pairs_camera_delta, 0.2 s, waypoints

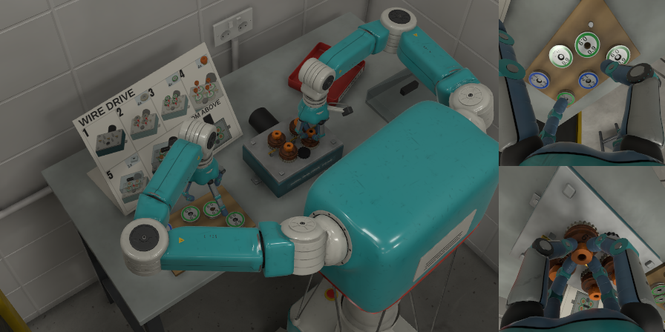R 167 -92 1723, 1 60 80, -86 42 -30, 20, tips 0 -16 123, 17 0 122, 0 17 123, -17 0 122. L -113 59 1590, 1 59 80, 81 -48 34, 60, tips 0 37 124, 93 0 111, 0 -36 123, -92 0 112. Base. Camera 1453, -1 -60 -80

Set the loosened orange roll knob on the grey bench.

R: position x=+0 y=-1 z=-2 rotation rx=+0.0 ry=-1.5 rz=-2.0 grip=-15 thumb thumb_x=+0 thumb_y=+22 thumb_z=-13 index index_x=-26 index_y=+0 index_z=-17 middle middle_x=+0 middle_y=-28 middle_z=-18 ring ring_x=+26 ring_y=+0 ring_z=-17 | L: position x=+0 y=+0 z=+0 grip=+1 index index_x=+3 index_y=+0 index_z=-3 middle middle_x=+0 middle_y=+0 middle_z=+0 ring ring_x=-4 ring_y=+0 ring_z=-4
